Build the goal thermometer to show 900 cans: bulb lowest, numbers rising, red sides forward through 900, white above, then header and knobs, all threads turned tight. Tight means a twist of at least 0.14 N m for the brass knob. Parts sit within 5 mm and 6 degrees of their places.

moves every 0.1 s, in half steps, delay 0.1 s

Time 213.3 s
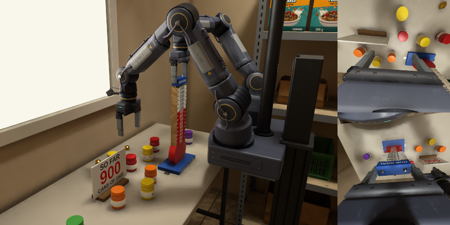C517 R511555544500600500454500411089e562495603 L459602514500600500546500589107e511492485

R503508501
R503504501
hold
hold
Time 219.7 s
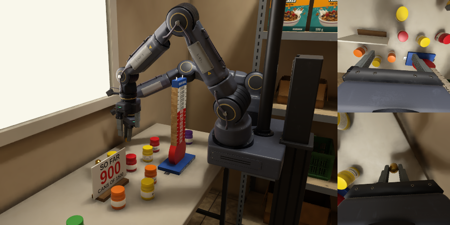C517 R446638581491599495443499582025e523552596 L459602514500600500546500589107e511492484

R541382499503440497500
R549388497503428497500
R556394499503424497500e536436532
R563400498505422496500e541440532
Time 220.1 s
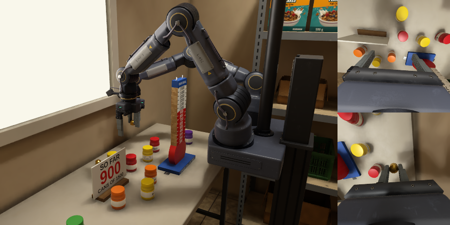C517 R455614581495600493414499551025e529534602 L459602514500600500546500589107e511492485

R567406498505424498500
R573406497504422498500
R578410498504422498500
R580418497502424499500
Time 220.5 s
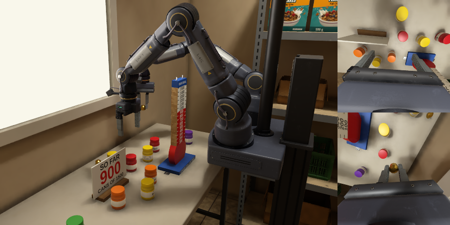C517 R469595580500600496400499497025e540519609 L459602514500600500546500589107e511492485

R584418497500420500500
R586420496499422498500
R588418495499422498500
R583418495497424497500
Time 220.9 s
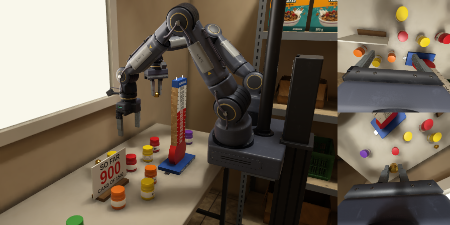C517 R486578580502600497418500443025e553508614 L459602515500600500546500589107e511492485

R581414494496422495500
R575410492497422493500
R566406490497422493500e534484507
R534402489498424495500e503496497
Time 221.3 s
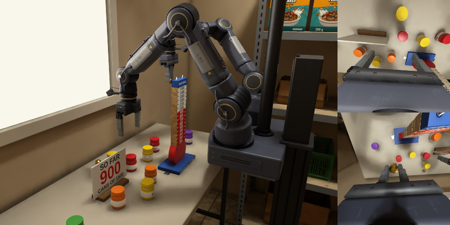C517 R502560578506600498461500408025e566500618 L459602515500600500546500589107e511492485

R509400485499426494500e475504483
R512418477500444496500
R529444472500466496500
R551472477499484498500
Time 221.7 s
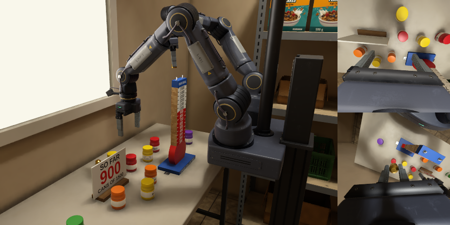C517 R506541575510599501506500400025e566499615 L459602515500600500546500589107e511492485

R557492485
R548500494
R529500496500500500500
R512500497
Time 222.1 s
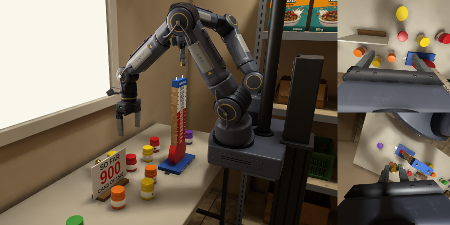C517 R516539572511599501511500401025e572496615 L459602515500600500546500589107e511492485

hold
hold
hold
B500501500
B497509500
